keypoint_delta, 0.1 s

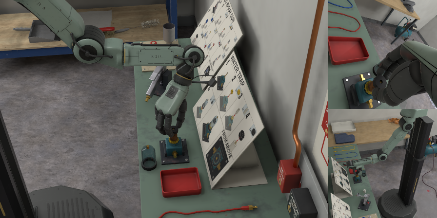R -1 1105 1200, 0 100 0, -69 0 -73, 31, tips 20 31 148, 30 81 150, 8 80 149, -13 48 79. Camera 1226, -2 65 76, 100 3 0

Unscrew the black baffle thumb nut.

R499500500498500498504500504t500498500i500496500m500499500r500500500
